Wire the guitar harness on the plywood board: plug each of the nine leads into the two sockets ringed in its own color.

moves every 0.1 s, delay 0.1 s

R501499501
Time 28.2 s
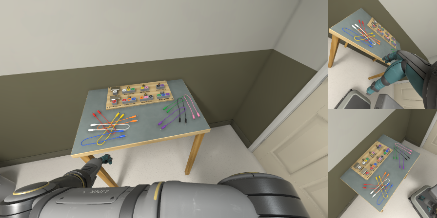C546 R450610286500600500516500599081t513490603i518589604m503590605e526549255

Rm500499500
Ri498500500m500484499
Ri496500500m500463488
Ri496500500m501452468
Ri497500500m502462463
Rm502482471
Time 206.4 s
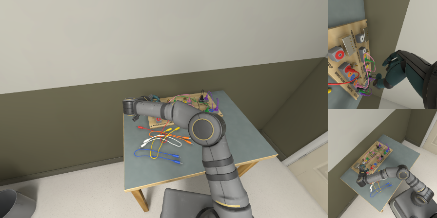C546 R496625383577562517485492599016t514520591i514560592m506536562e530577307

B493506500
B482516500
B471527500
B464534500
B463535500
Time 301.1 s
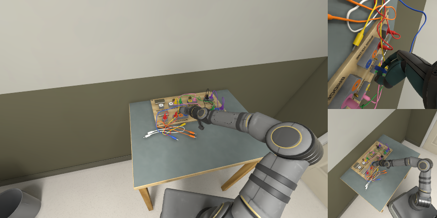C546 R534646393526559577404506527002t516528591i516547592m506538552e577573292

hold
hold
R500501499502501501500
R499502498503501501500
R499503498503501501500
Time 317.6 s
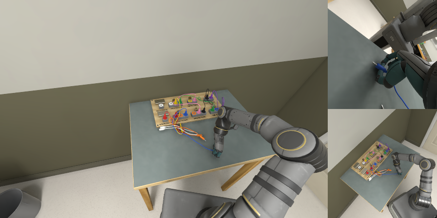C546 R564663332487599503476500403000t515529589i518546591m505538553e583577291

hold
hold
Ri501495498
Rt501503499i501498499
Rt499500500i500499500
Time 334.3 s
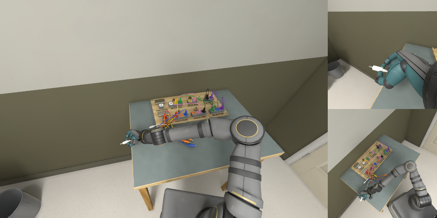C546 R452651340436573475463500593003t514527590i516547592m506538553e564588311

R499499501500500499500
R494496503500500498500
R489493506501500496500
R484488511501501493500
R484484516502501492500
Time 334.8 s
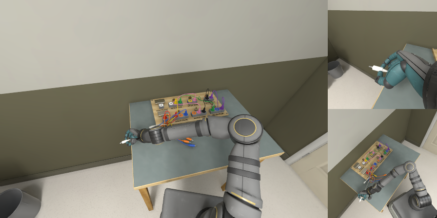C546 R450651341438574475463501593002t514527590i516547592m506538553e560585310

R486482519503502492500t501506498e461465484
R492481522503502492500e473479489
R496481524503502490500e485493497
R502480529504501487500t501505498
R508478537505501482500
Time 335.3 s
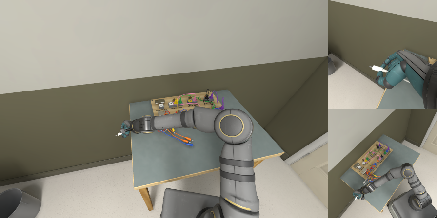C546 R446644350448583479466502594002t514527590i516547592m506538553e546573306

R517475545507501477500
R526474553509501471500t501506498
R534475557511500466500t501507497i501493496
R541480559513499463500t501508497i501492495
R547485558515498462500t502509496i502491494
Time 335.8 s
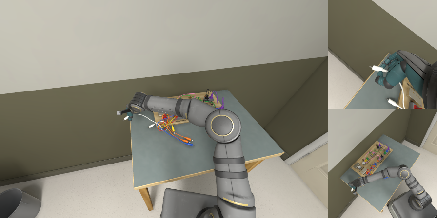C546 R453635368476596488468504595002t514527590i516547592m506538553e540577309

R552490555516497463500t501510496i502490494
R556495553516496465500t502511495i502489493
R560501550516496467500
R562507548515496470500i500489494
R564511545515495473500
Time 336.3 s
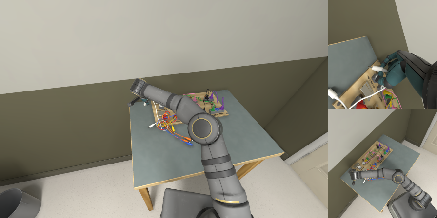C546 R479631395534593511465502594001t514528590i517546592m506538553e530582311

R563515542514495476500
R560519537512495480500
R553523531509497485500t501509497i502491495
R542524523506498491500t501508497i502492495
R530524516t501505499i501494497
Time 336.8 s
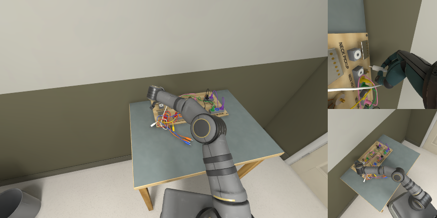C546 R506637413562573530459498591002t515528590i516546592m506538553e534586313

R517519509501499499500
R509513505
hold
R501502500
hold
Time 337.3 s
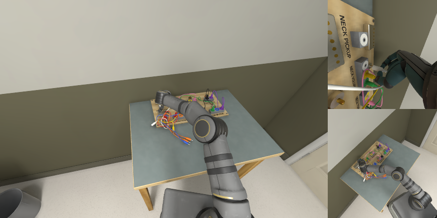C546 R514645418564570532458497591002t515527591i516546593m506538553e537590315

hold
hold
hold
R501501499500500499500
R501502499501500499500
R500503499501500499500
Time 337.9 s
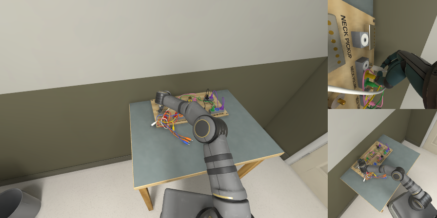C546 R514646418565569532458497591002t515527591i516546593m506538553e537590315

R500503499
R501503499
R501503500
R501503500
hold
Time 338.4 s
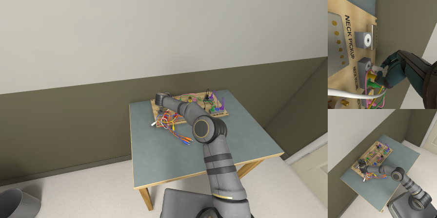C546 R514647417565568533458497591002t515527591i516546593m506538553e536590315

R501501500
hold
hold
R501501499501500500500t501508497i501493496
R501502499501501499500t501511495i502489494
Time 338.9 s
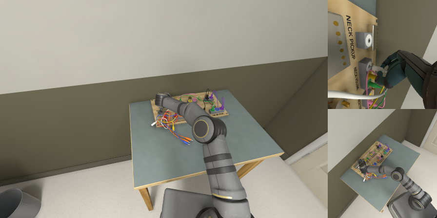C546 R514648418565568533458497591002t515527591i516546593m506538553e536591315

R501504499501501499500t501512494i502488492
R501507499
R501508499t502513494i503487492
R501509499t503515493i503486491
R501509499t503517491i504484488
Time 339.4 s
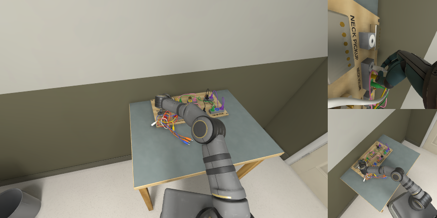C546 R514649417566567533459496591001t514528590i516546592m506538553e536591316

R501511499t503519490i504482487
R501512499t504520488i505480485
R501513499t505522487i505479484
R500511498i505479483
R500509498
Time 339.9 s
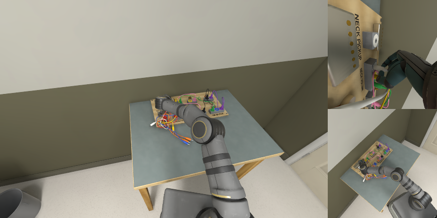C546 R514651417566567533459495591000t513530589i516546592m506538553e535592316

R499505498t505520488
R499501498
hold
R498501498
hold
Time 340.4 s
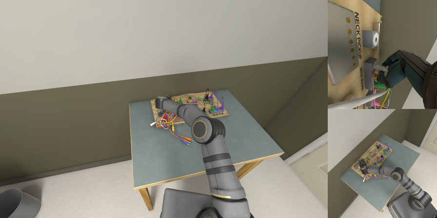C546 R515651417566567533459496591000t513532589i516545591m506539552e535592316

Rt506519487i505479484
Rt506518487
R495501496
Rt506519486i505481483
Rt504513491i503487489m500498503
R495500496t503500499i500500497m500498507
R495498496t503490501i499511500
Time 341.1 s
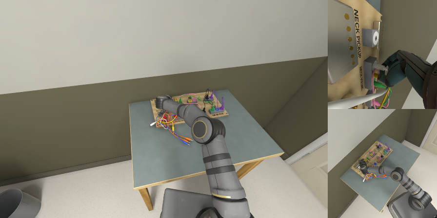C546 R515651417566567533459496591000t512535589i516542591m506538551e535592316

R495496496501500501500t503489501i499512500m499499510
R496492498502501501500t503490500i499510499m499500509
R500487500503503501500i499506499m499501508
R501486500503503502500t500499500i500501500m500501505
R501488500503503502500
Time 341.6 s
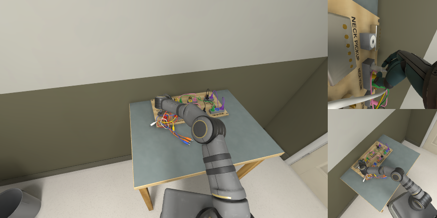C546 R514649417566567533460494591010t515523590i515556591m505536562e535591315

Rm501500500
Ri500498500m500500498
hold
Rm500500498
Rt499501500
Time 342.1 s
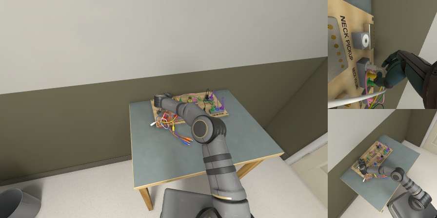C546 R514646417566567533463491592009t515524590i515555591m505537563e535589315

Rt499502500i500498500
R500499499t500504500i501495500
R499499499t500504500i500495500
Ri500495500
Rt500502500i500495500
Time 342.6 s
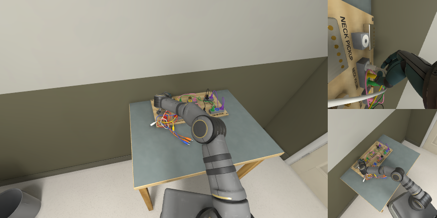C546 R514646417566567533463491592003t515528591i515550592m505537562e535589315

Ri501495500
R501500500t500503500i501495500
Rt500504500i501495500
Rt500504500i501495499
Rt500504500i499500500
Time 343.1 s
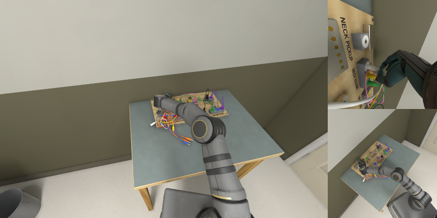C546 R514646417566567533463491592000t515531591i516544592m505537562e535589315

Rt500500499i500499499
Rt500503498i500496498
R501501500t501504497i501494497m500500498
R501504500m500500497
R502509500
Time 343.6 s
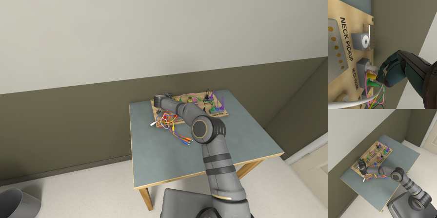C546 R514646417566567533463491592000t514531591i516544592m505537562e535589315

R502513500t501506497i501494496m500500497
R503517500i501493496m500500497
R503520501t502507497
R503520500i502491495m500500497
R503521500
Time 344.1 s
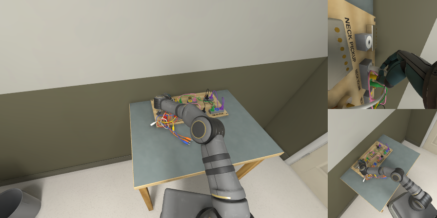C546 R514648417566567534463490592000t513531590i516545592m506537557e534591316

R503519500t503508497i502489496m500500497
R502512500
R502505500
R502503500m500501499
hold
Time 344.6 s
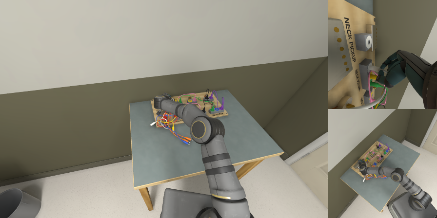C546 R514648418565568534463490592000t513531590i516545591m506537554e534591316

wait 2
R503502500t502507496i501493496
R502500499t501500499i500501498m500499503
R499496497t501492500i499511500m500499506
R493489494499500500500t501489500i499514500m500499508
R485474489498499504500t500489500i498514500
R480460483495498509500t500494500i499507500m500500504
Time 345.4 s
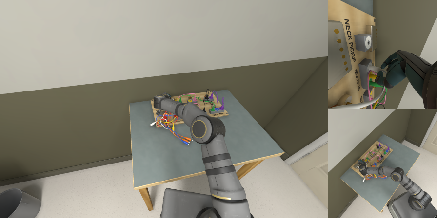C546 R513647416566568533463491592007t514525591i515553592m506536558e534589315

R480450477489497518500
R480446472483495526500
R482454467480494532500
R483469462479493535500
R483493460479493535500
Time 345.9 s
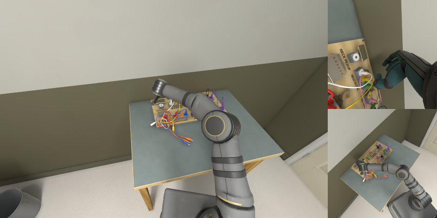C546 R503628406542588522460496591016t514519591i514560591m506536562e542577309

R483515460479493535500
R484538463480493533500
R485552469482494531500
R487555476486496524500
R490549483490497517500
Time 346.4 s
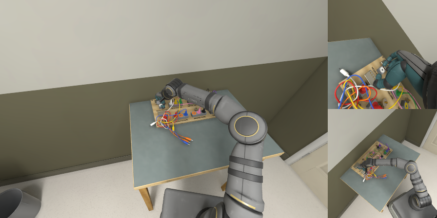C546 R493636389493600496451500587016t514519591i514560591m506536562e560580308

R493537489494499509500
R496525493
R498513497499500501500
hold
hold
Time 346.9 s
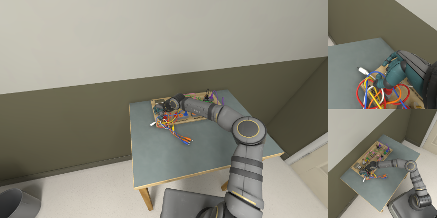C546 R490651383478597487449500586016t514519591i514560591m506536562e565589310

hold
hold
hold
R499494498500501501500t500503500i500497500
R496488497500503501500t500502499i500498499
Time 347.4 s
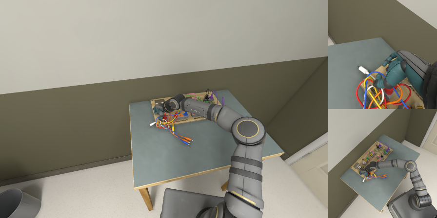C546 R489652383478597487449500586016t514519591i514560591m506536562e565589310

R491485493499508503500t500505499i500496499m500500498
R486486490498512504500t500501500i500499500m499500500
R484493487498515504500t500502500i500497500m500500499
R485501487498515504500t500499501i500499501m500500501
R488509488498513504500t500500499i500498500
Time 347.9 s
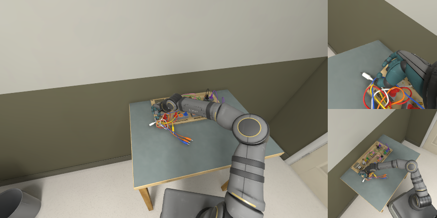C546 R485647380472595488460500592011t514523590i514556591m505536562e562581308

R492514491498511504500t501504499i501496499m500500499
R496515494499507503500t500501500i500501500m500500501
R498513496500504501500i500501500
R500508497m500500501
R501503499500501500500t500499500
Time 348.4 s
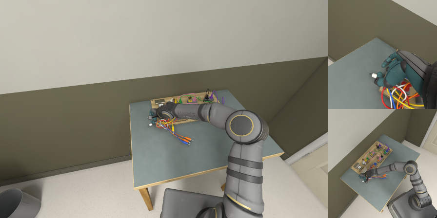C546 R481652376466594491474500597009t514524590i515555591m505536562e555575306

hold
hold
R502504500
R503508500
R504514501
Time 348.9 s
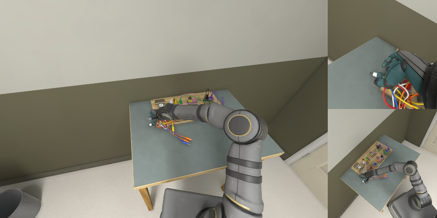C546 R481654376466594491475500597010t514523590i515555591m505536563e555574306

R504516501
R504516501
R504514501
R504510501
R503506500
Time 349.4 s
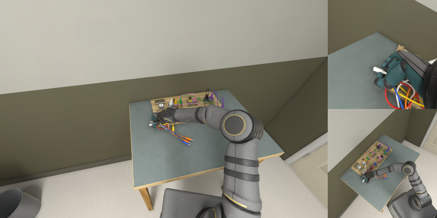C546 R482661377466594491475500597010t514523590i515555591m505536562e553576307

hold
hold
R500500500
hold
hold
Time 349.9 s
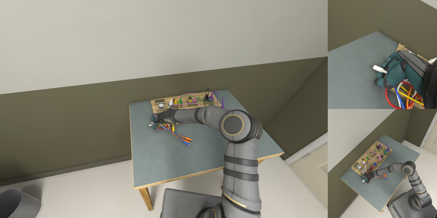C546 R483662377466594491475500597010t514523590i515555591m505536562e553577308

hold
Rt500505500i500496500
hold
Ri500496500
Ri501495500
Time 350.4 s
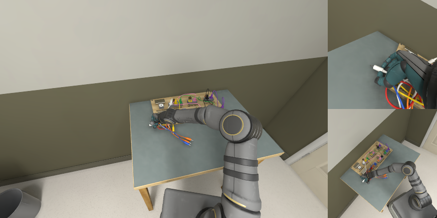C546 R483662377466594491475500597005t514527590i515552591m505536562e553577308

hold
Ri500495500
Rt501500499i500497499
Rt501506497i501493497m500500498
Rt502511495i502490494m500500497
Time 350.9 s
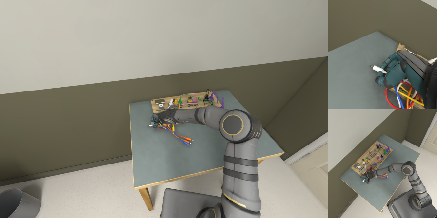C546 R483662377466594491475500597003t514527590i515548592m505536562e553577308

Ri502490494
R500498500t501511495m500500497
R500495500i502490494m500500497
R499491500t501507497i501493496
R498487499t501505499i501495498m500500497
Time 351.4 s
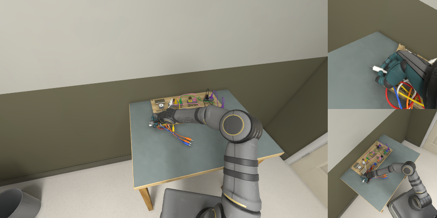C546 R483661377466594491475500597001t514529590i515548592m506536558e553577307

R497482499t501505498
R496478498m500500497
R497481499
R499489499
Ri501494497m500501498
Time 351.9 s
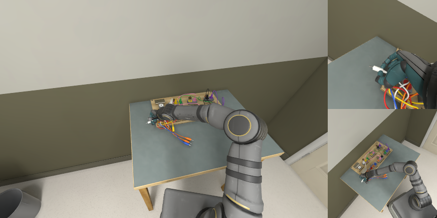C546 R481654376466594491475500597001t514529590i515548592m506536554e555575306

Rt501506498
hold
Rt501506497i501493496
hold
R500496499t501507497
